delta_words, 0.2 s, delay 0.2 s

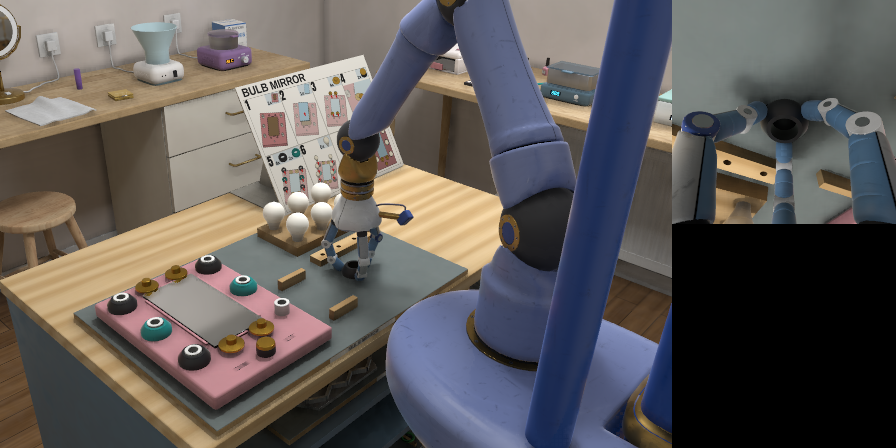R 43 669 1121, 0 100 -1, -72 0 -69, 39, tips 0 -27 146, 24 13 146, -25 15 146. Base. Camera 696, 0 46 89, 100 -1 0

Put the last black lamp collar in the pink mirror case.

R left 4 up 29 near 5 tipaway 0 close 15t500516493i479489489m522487489 B500500500
